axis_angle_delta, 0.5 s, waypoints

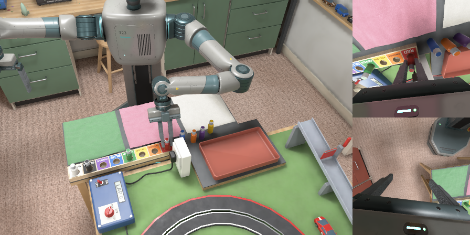R 449 -502 232, 0 0 -100, 0 100 0, 128. L 620 141 60, 41 7 -91, -18 98 0, 25. Camera 1424 136 1130, -66 4 -75, 4 100 1

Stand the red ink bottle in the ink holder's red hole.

right position: 0.0 0.0 0.0; rotation: -0.72 -0.69 -0.04 0.1
left position: 0.0 0.1 -0.6; gripper: 2.1
